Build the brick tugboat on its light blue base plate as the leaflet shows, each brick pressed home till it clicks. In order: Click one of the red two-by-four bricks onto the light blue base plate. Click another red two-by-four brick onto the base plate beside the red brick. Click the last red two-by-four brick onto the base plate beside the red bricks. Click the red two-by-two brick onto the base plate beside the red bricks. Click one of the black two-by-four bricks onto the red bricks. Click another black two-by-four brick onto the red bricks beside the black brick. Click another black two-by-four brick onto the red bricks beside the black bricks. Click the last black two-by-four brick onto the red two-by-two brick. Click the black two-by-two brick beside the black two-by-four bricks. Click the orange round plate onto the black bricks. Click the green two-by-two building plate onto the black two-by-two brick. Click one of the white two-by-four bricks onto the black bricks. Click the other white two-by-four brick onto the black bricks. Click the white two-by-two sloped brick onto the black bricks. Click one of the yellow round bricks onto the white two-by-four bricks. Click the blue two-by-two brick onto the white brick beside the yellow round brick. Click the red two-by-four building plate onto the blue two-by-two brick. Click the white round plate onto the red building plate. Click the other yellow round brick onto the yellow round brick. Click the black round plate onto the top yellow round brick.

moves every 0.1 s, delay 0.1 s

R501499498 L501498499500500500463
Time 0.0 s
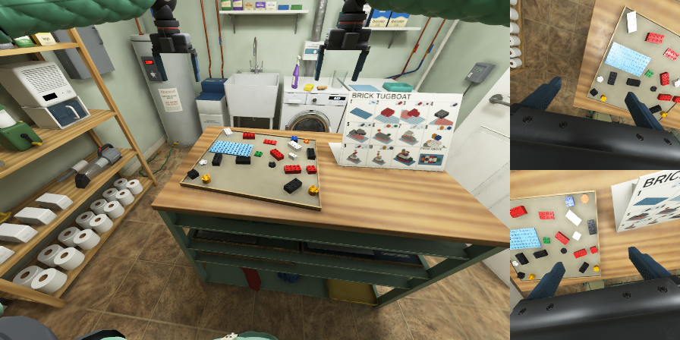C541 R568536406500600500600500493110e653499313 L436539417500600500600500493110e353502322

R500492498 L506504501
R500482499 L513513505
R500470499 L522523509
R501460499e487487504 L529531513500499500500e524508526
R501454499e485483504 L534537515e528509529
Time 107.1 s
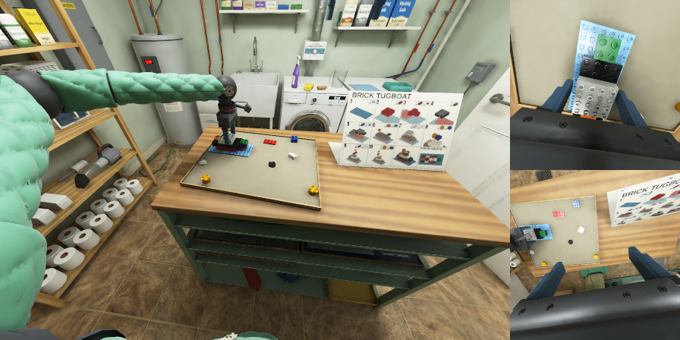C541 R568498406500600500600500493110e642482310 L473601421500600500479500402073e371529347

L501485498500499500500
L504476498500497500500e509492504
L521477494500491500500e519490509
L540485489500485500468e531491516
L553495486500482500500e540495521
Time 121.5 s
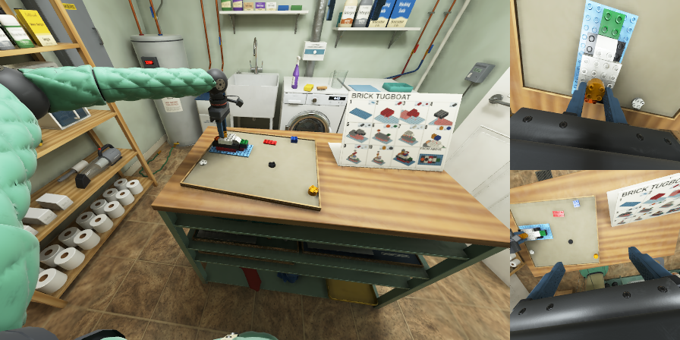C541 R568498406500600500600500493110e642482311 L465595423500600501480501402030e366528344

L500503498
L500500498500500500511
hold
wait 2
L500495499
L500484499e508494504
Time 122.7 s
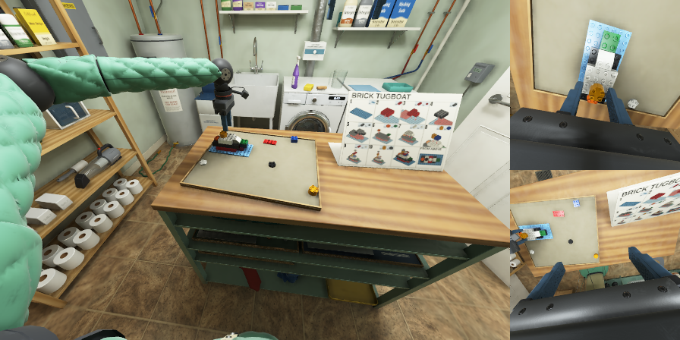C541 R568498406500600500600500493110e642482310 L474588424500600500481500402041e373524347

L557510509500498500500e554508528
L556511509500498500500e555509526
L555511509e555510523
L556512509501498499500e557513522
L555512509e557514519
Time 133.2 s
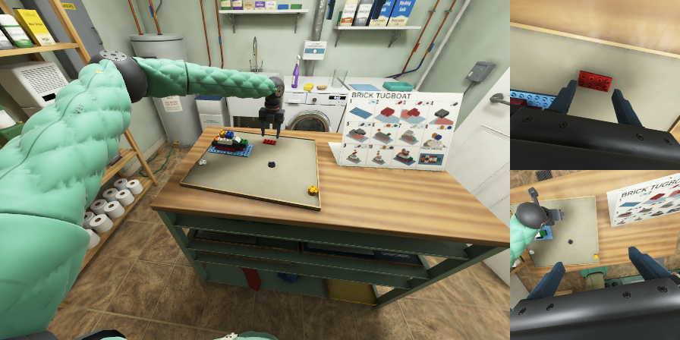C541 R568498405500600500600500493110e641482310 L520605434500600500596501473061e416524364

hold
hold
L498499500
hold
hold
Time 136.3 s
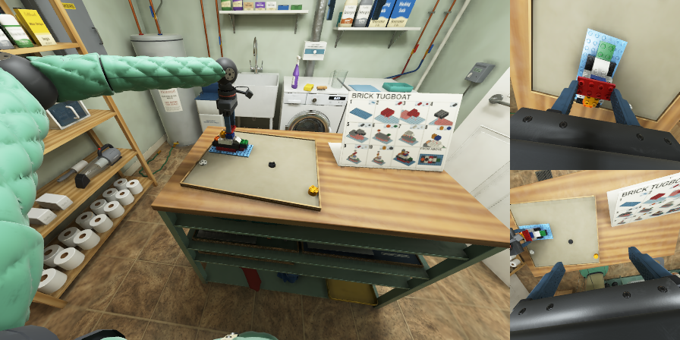C541 R568498406500600500600500493110e642482310 L474588421500600500482500402057e372524346

hold
hold
hold
hold
L501498499
hold
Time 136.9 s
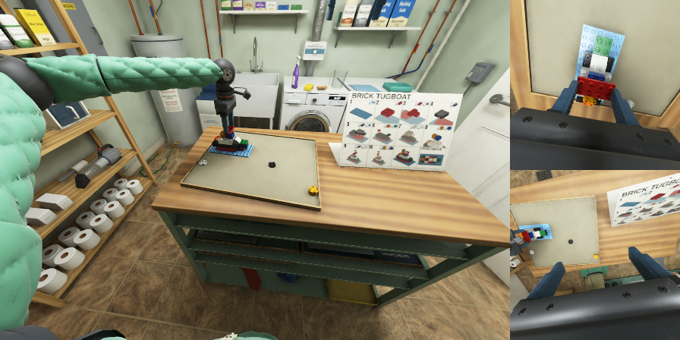C541 R568498406500600500600500493110e642482310 L473588421500600500479500402057e371524346

hold
hold
L500501498501500500500
L500504498
L500506498
L500506499
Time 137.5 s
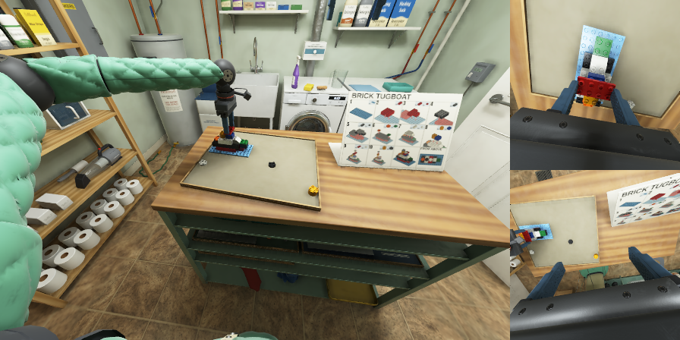C541 R568498406500600500600500493110e642482310 L473589420500600500479500402057e371524346

L500506499
L500506499
L500506499
L500508499
hold
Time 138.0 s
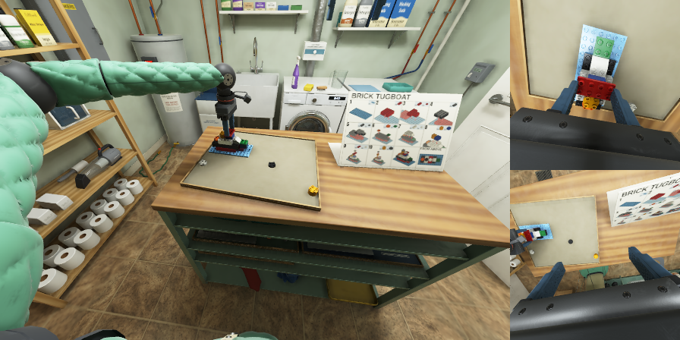C541 R568498406500600500600500493110e642482310 L473591421500600501479501402057e371526346

hold
L500502499
L500500499499500500510
L500499499500500500504
L500499498500500500500
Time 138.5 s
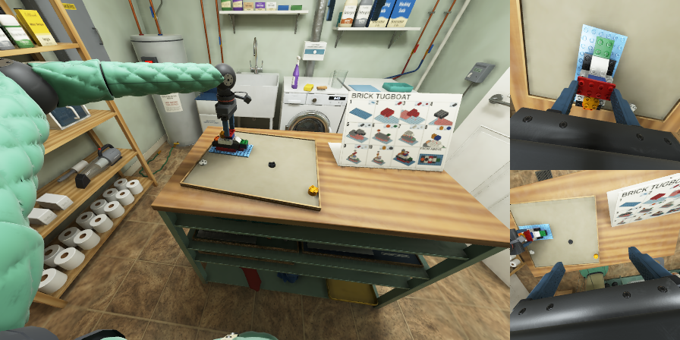C541 R568498406500600500600500493110e642482310 L473591421500600500479500402058e371526347

L500498498
hold
hold
L500496498500500500510
L498488497500501500500
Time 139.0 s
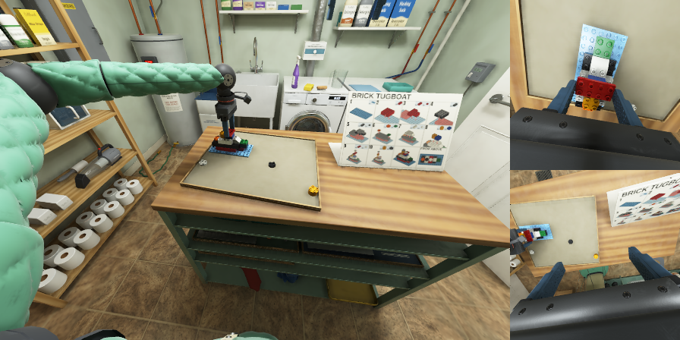C541 R568498406500600500600500493110e642482310 L473592420500600500479500402063e371526346

L494480493500502500500e500494498
L483481482500503500500e488493490
L472490471500504500460
L464500465500505500460
L463510464500506500460
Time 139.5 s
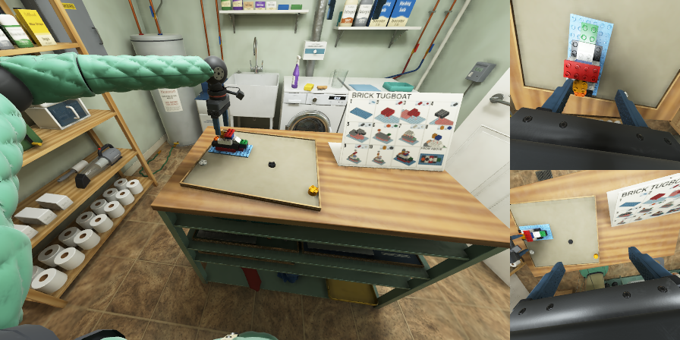C541 R568498405500600500600500493110e642482310 L465585412500600500474500403073e363523340

L466520467500506500464
L470527470499506500500e473517480
L475532474499506500500e478516483
L479530477500506500500
L484525482500504500500
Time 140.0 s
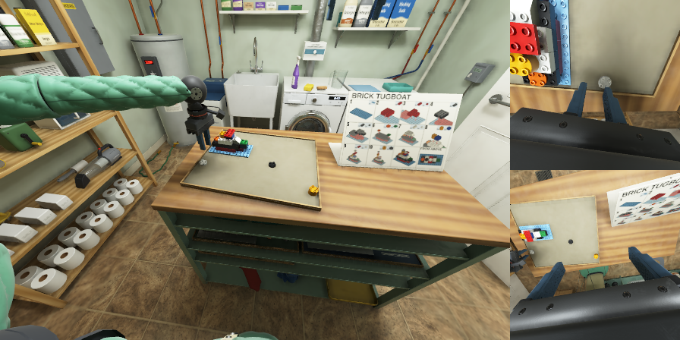C541 R568498406500600500600500493110e642482310 L450598397501600500464500407029e347530327

L489517487500503501500
L495509493
hold
hold
hold
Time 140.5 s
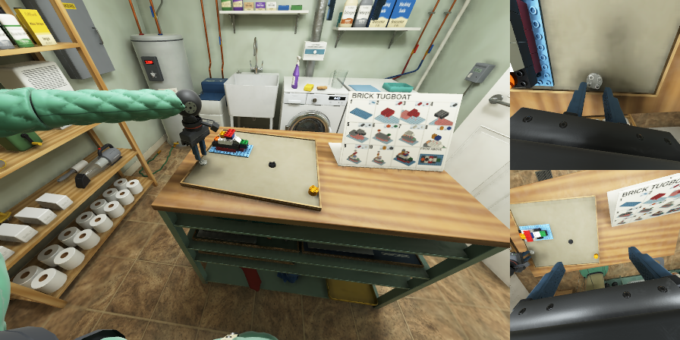C541 R568498406500600500600500493110e642482310 L446605393500600500460500408029e342534323

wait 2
L501507499
L502515499
L501517499500501500500
L501513499
L501507499
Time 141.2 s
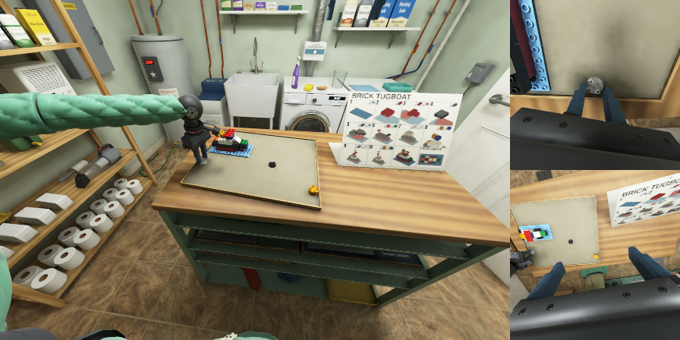C541 R568498406500600500600500493110e642482310 L446610393500600500460500408029e342537324

Le504501505
hold
L501498499500500500471
hold
hold
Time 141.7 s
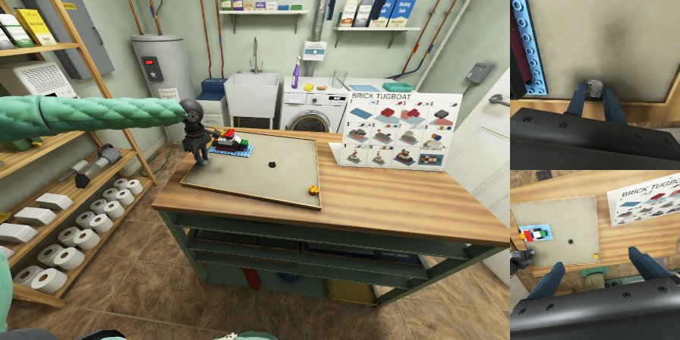C541 R568498406500600500600500493110e642482310 L446612393500600500460500408029e342537324

hold
hold
hold
L501492499
L501481500500499500500
L506469504500498500500e507489506
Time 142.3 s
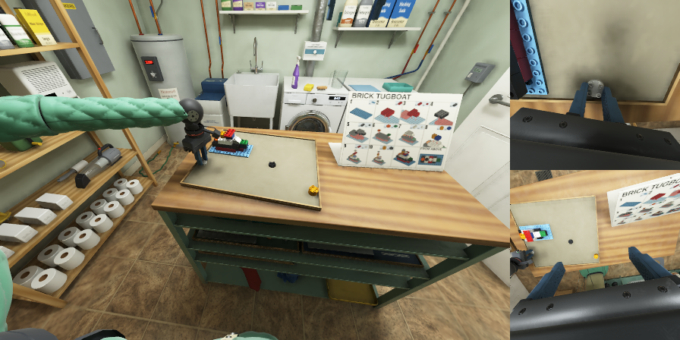C541 R568498406500600500600500493110e642482310 L446611393500600500460500408025e342537324

L513462512500496500500e516484514
L522459519500495500500e525482522
L527461524500494500500e530483526
L530464528500494501500e535484529
L533467531500493500500e539486531
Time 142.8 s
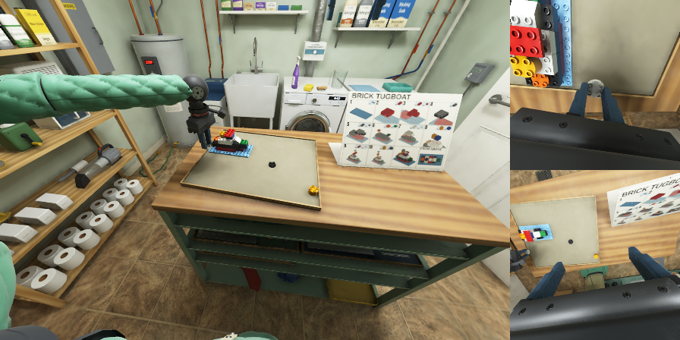C541 R568498406500600500600500493110e642482311 L454594401500600500466500406025e349528330

L534477532500494500500e540491531
L534489532501494500500e542495531
L530499528501495500500e539499528
L523502521501496500500e530504522
L513502513e520505515
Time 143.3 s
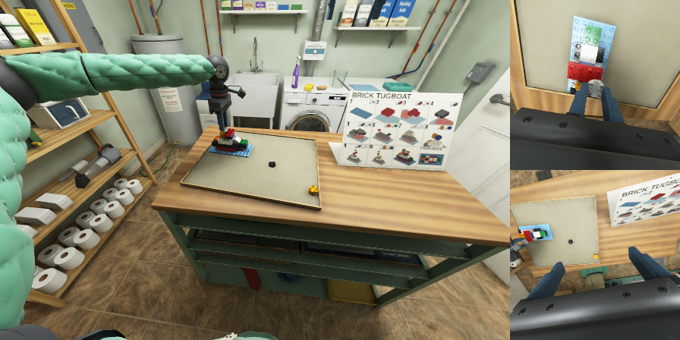C541 R568498406500600500600500493110e642482310 L470585417500600500477500403025e367522343

L505500504
hold
hold
hold
L499502499
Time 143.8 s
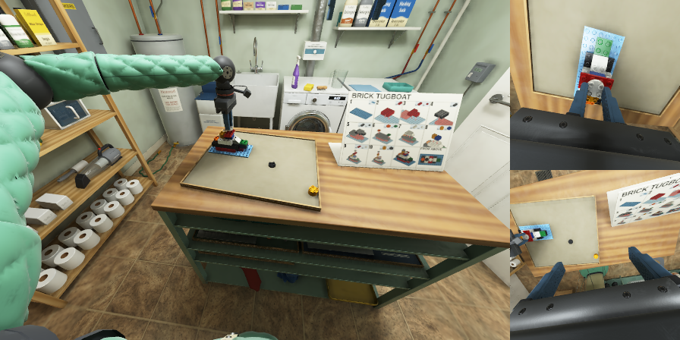C541 R568498406500600500600500493110e642482310 L473586420500600500478500402025e371523345

L499505498
L499507497
L499506498
L499506499
L500506499
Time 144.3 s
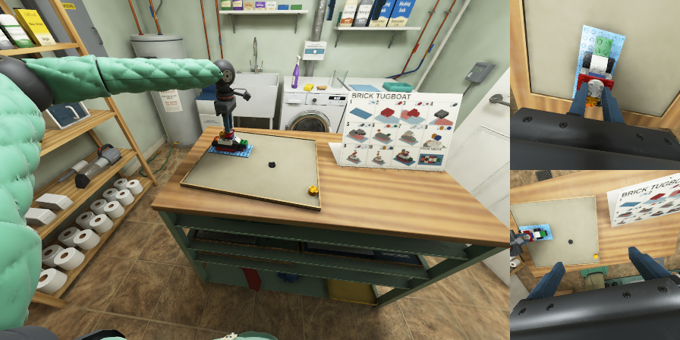C541 R568498406500600500600500493110e642482310 L473589420500600500478500402025e370524345

L500508498
L500509499
L500507499
hold
hold
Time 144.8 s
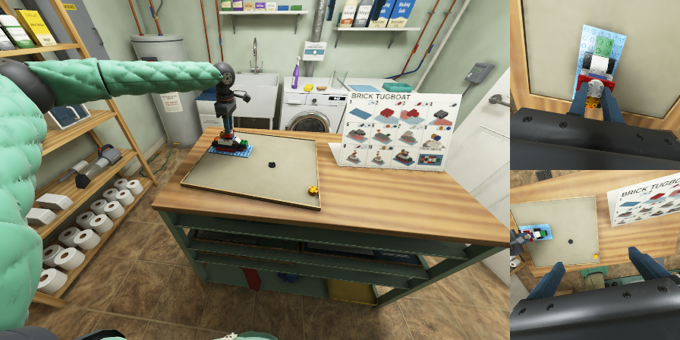C541 R568498406500600500600500493110e642482311 L473590421500600501478501402025e370526346

L500503499
L500499499
L500498499
L500498498500500500510
L500498498500500500504
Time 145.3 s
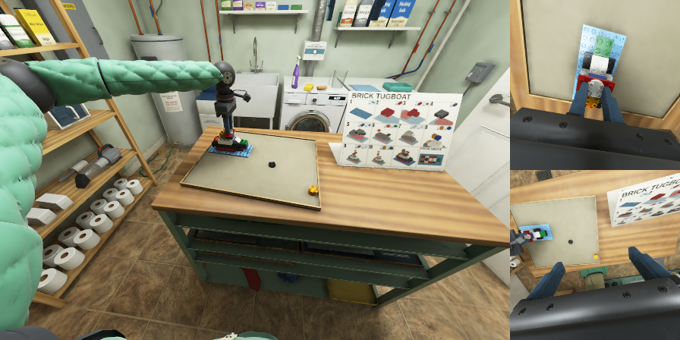C541 R568498406500600500600500493110e642482310 L473590420500600500478500402025e370525346

hold
hold
L500497498500501500513
L502488497
L507480493500502500500e509491503
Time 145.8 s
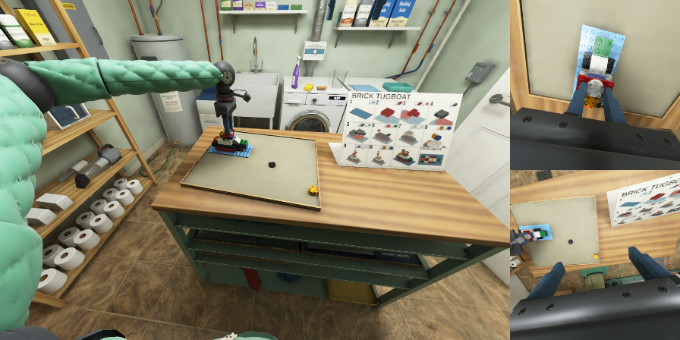C541 R568498406500600500600500493110e642482310 L473589420500600500477500403030e370525346

L520483483501504500500
L532493471501507500500
L539503465500508500500
L541508464499508500500e523502514
L542510464499508500500e526502515
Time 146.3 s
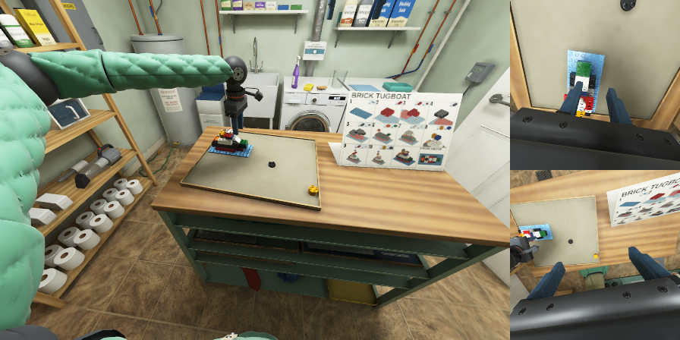C541 R568498406500600500600500493110e642482310 L487585408500600500468500405042e374521347

L540509465500508500500e526503515
L541511464500508500500e528505516
L540511463500508500500e530505516
L541511463500508500500e532506516
L541511464500508499500e533505515
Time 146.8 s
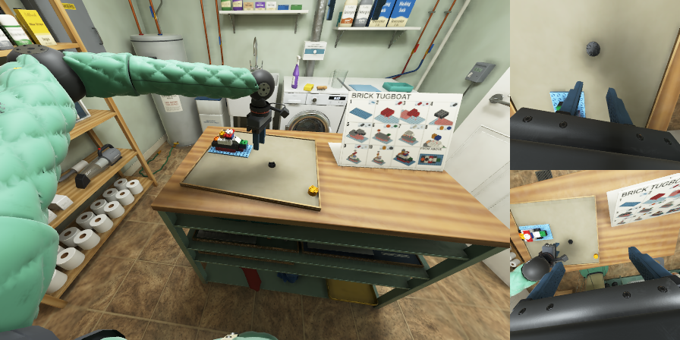C541 R568498406500600500600500493110e642482310 L508592390499600500455500411042e386521354

L541511464500508499500
L540511464500508500500
L540510464500508500500
L540510464500508499500e539507513
L540511463500508499500e541507512
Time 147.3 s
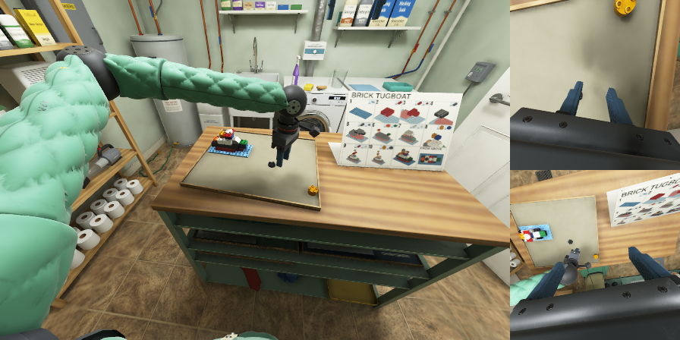C541 R568498406500600500600500493110e642482310 L530598372500600501442500418042e404522361

L538510465500508500500e542508511
L537510467499507500500e542509510
L535509469499507499500
L527507474500506499500
L518504482500504500500
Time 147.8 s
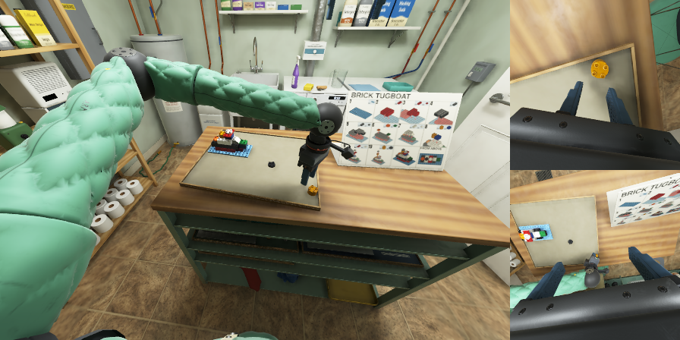C541 R568498406500600500600500493110e641482310 L549604355500600500432500427042e424523366

L509501490
hold
hold
hold
hold
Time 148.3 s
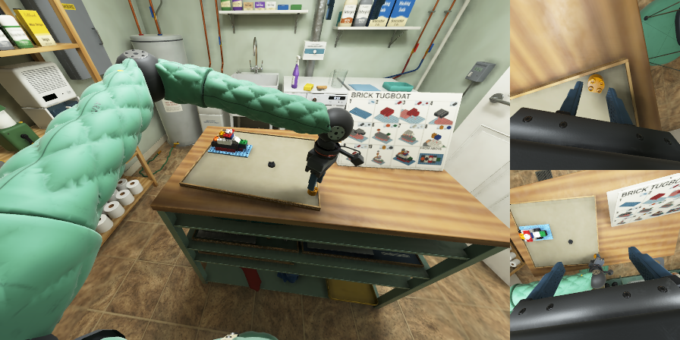C541 R567498406500600500600500493110e641482310 L553605352500600500430500428042e431524367

hold
hold
L498499500
hold
hold
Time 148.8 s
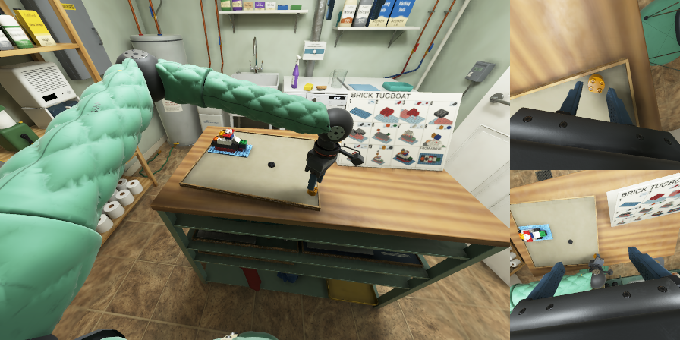C541 R568498406500600500600500493110e641482310 L553605352500600500430500428042e430524367

hold
hold
L499506498
L498514497
L498516497
L498512499e502509502
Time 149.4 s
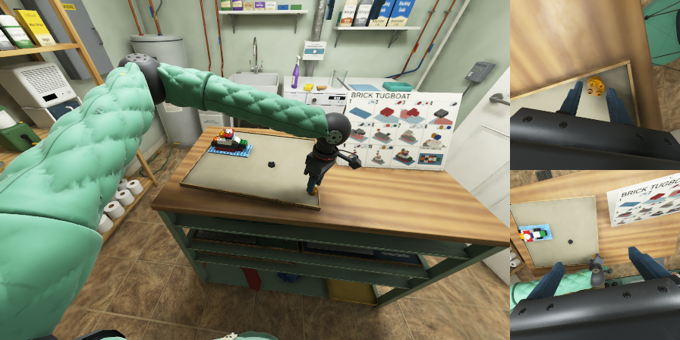C541 R568498406500600500600500493110e641482310 L552609352500600500430500428042e430526367

L499505499
hold
hold
L499498499501500499460
hold
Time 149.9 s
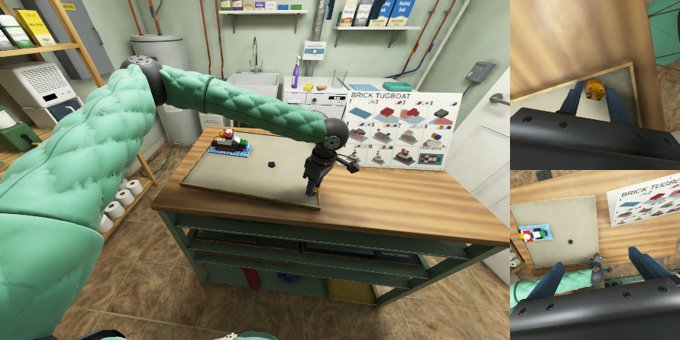C541 R568498406500600500600500493110e641482310 L552611352500600500430500428042e431527367

L499499499500500500500
hold
L499493499
L498482500
L491473506500498500500
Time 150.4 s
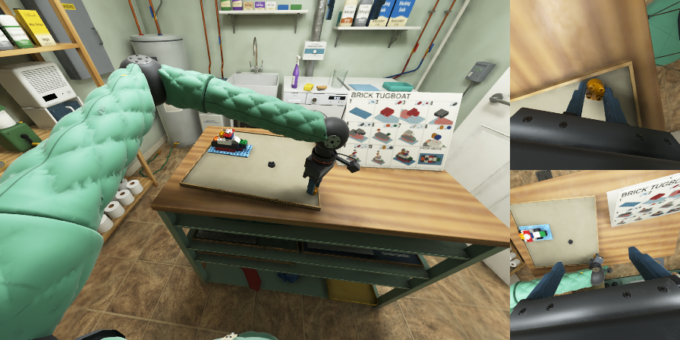C541 R568498406500600500600500493110e641482310 L552610352500600500430500428030e431527367

L478472516500495500500
L466477525500493500500e464493494
L460482530500493500500e459497493
L457485533500493500500e458500492
L458488532500493500500e461502491
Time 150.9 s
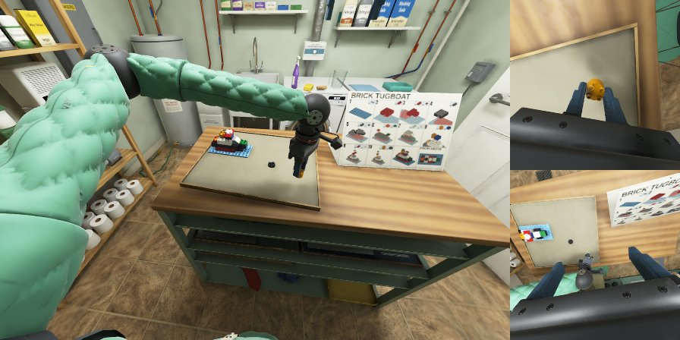C541 R567498406500600500600500493110e641482310 L538598363500600500437500422030e416522364

L458487532500492500500e462501490
L459487531500492500500e466503490
L458486533500492500500e466502489
L457487533501493500500e469504489
L457488532501493501500e471504489
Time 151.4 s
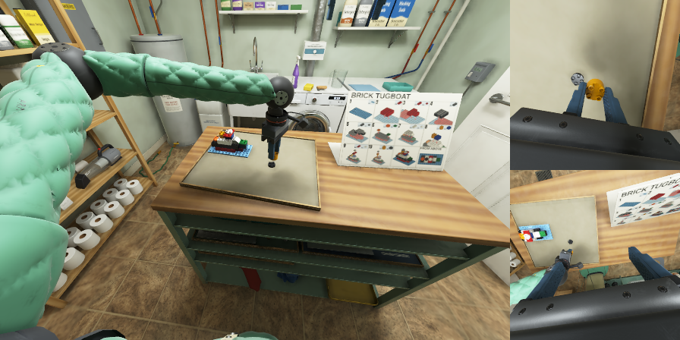C541 R568498406500600500600500493110e642482310 L517592380501600500449500414030e395520358

L457488533500493501500e473504489
L458487533500493500500e475503489
L458486533500492500500e476503489
L458487531500492500500e479504490
L457487533500492500500e482504491
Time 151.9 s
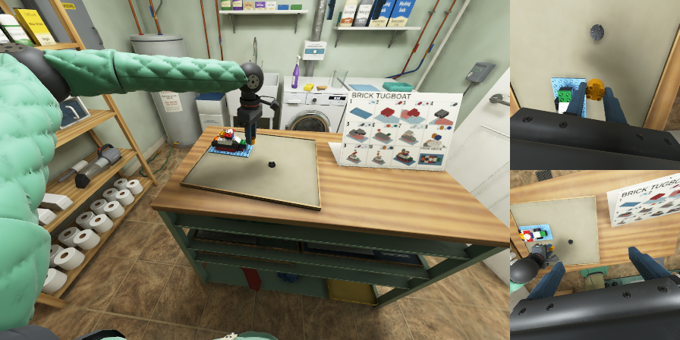C541 R568498406500600500600500493110e642482310 L496586397500600500460500408030e380520350

L458488533501493500500e484505492
L458490533501493501500e486505493
L459494531501493501500e487507494
L462497530500493500500e492507497
L466501526500494500500
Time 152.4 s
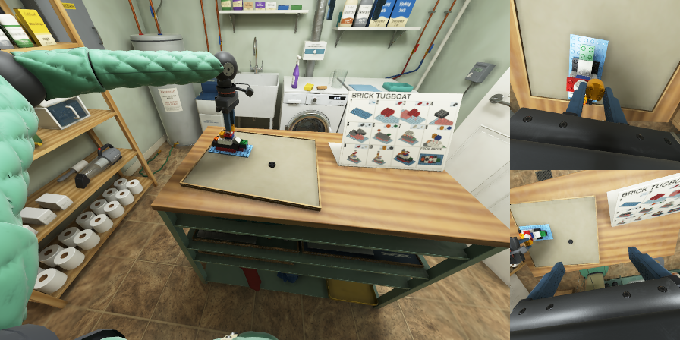C541 R568498406500600500600500493110e642482310 L474582414500600500473500404030e369521344

L475502519500495500500
L485502511
L494500504
hold
hold
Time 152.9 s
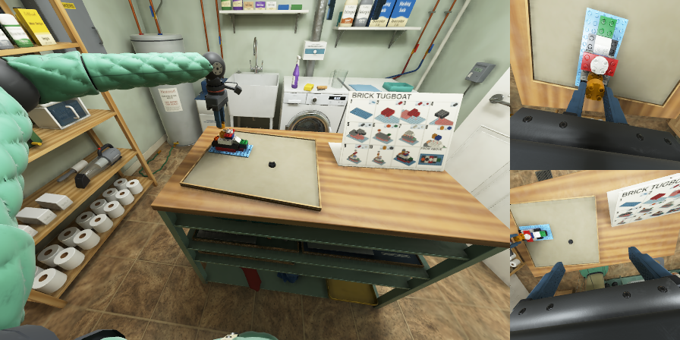C541 R568498406500600500600500493110e642482310 L465583422500600500478500402030e366523342

hold
hold
L501498499
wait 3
L501504499
L501509499
L500512499500499500500
L500509499
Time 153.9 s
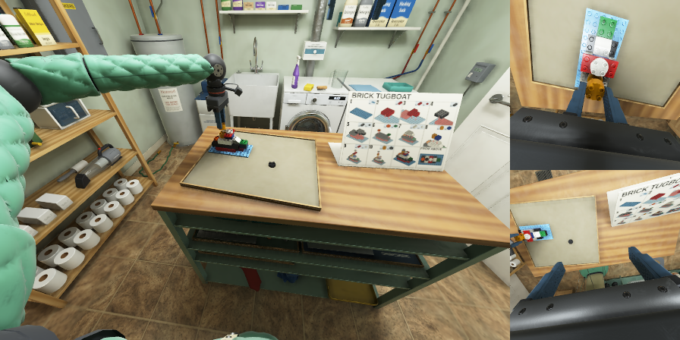C541 R568498406500600500600500493110e642482310 L465585422500600500478500402030e366524343

hold
L502500498
L502501498
L501504499
L501506499e506503505
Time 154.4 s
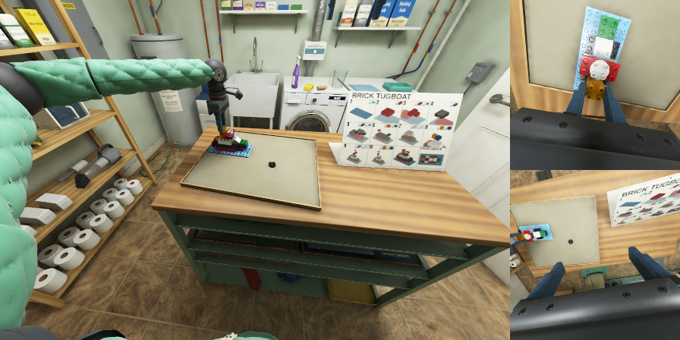C541 R568498406500600500600500493110e642482310 L465588422500600500479500402030e366526343

L501506499
L501506499
L500507499
L500506499
L500505499
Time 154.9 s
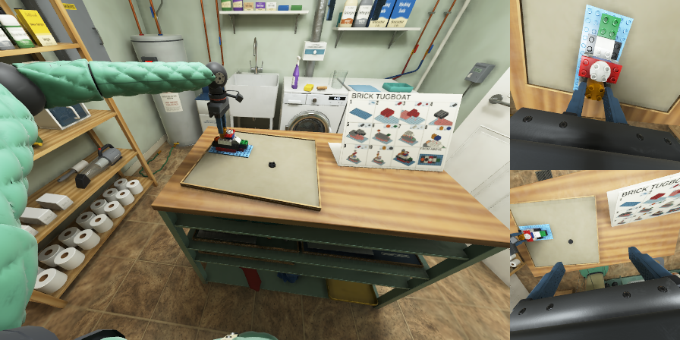C541 R568498406500600500600500493110e642482311 L465591422500600500479500402030e366526344

hold
hold
L501502499
L501499499500500500511
hold
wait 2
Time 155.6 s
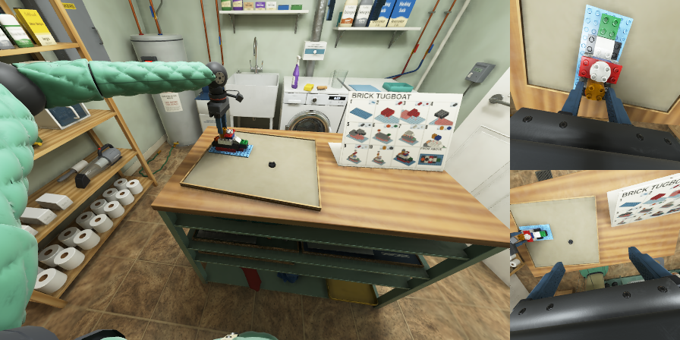C541 R568498406500600500600500493110e642482310 L466591422500600500479500402041e366526343

L500495498
L500486498
L502477497
L515478490500498500500e513491506
L531485481500495500488e519491510
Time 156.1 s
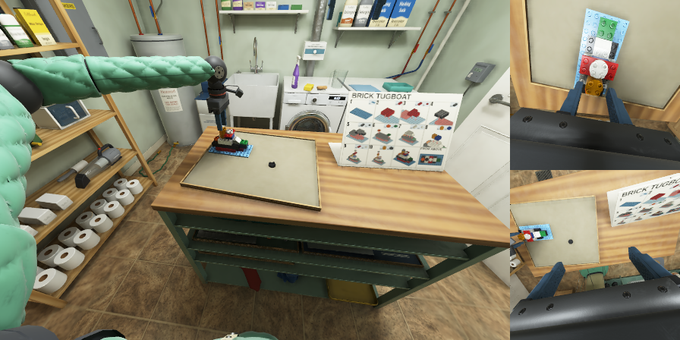C541 R568498406500600500600500493110e642482310 L466585421500600500479500402041e366524343

L542495474500494500500e524495514
L545504472500494500500e526498516
L545513472500494500500
L542517474500494500500
L542521474500494500500
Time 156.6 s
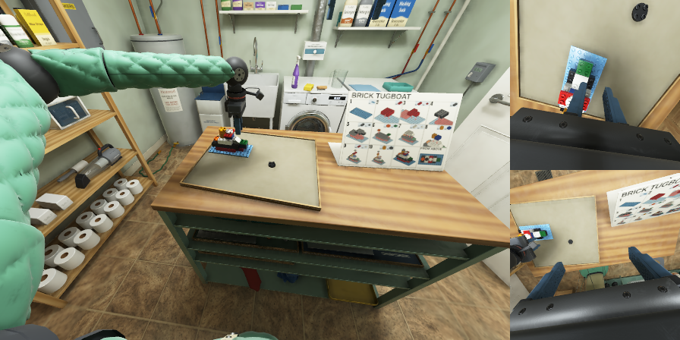C541 R568498406500600500600500493110e642482310 L487586409500600500490500401029e375520348

L541522474500494500500e531508518
L541522474500494500500e531506517
L541522474500494499500e533508517
L539521475500494499500e534510517
L535519478500495500500
